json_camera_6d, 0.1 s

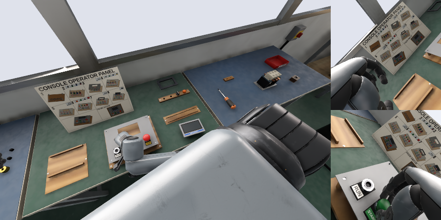R -208 190 636, -1 52 85, -74 -57 35, 19, tips 17 27 123, 25 63 124, 6 63 124, -14 43 57. L -530 205 374, 0 54 84, 14 83 -53, 19, tips 18 -21 108, 26 -70 109, 6 -44 75, -13 -40 67. Base. Head -33 57. Camera 716, 0 -54 -84
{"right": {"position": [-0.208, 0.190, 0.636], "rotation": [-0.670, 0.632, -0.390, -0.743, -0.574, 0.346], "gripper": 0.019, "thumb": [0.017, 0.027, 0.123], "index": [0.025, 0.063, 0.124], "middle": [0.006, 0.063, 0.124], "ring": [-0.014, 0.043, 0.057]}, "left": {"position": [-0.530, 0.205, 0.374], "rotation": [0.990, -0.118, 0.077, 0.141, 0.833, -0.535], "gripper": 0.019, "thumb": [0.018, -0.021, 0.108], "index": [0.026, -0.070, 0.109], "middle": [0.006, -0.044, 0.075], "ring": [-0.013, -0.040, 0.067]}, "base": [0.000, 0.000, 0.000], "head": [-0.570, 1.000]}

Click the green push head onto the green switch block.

{"right": {"position": [-0.208, 0.195, 0.646], "rotation": [-0.670, 0.632, -0.390, -0.743, -0.570, 0.351], "gripper": 0.004, "thumb": [0.019, 0.046, 0.118], "index": [0.024, 0.055, 0.121], "middle": [0.006, 0.055, 0.121], "ring": [-0.013, 0.043, 0.057]}, "left": {"position": [-0.532, 0.204, 0.375], "rotation": [0.990, -0.119, 0.076, 0.141, 0.832, -0.536], "gripper": 0.019, "thumb": [0.018, -0.022, 0.108], "index": [0.026, -0.070, 0.109], "middle": [0.006, -0.044, 0.074], "ring": [-0.013, -0.040, 0.067]}, "base": [0.000, 0.000, 0.000], "head": [-0.569, 1.000]}
